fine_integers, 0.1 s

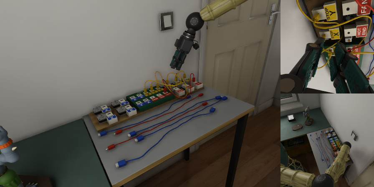R 821 -244 871, 24 34 -91, -83 55 -1, 23. Base. Camera 182 390 1174, 76 -46 -46, -56 -82 -11
82115,-24371,87093,-12975,24185,2695,2263,0,0,0

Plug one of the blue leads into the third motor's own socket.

80180,-23953,88654,-10873,24977,3313,2265,-5,0,-4
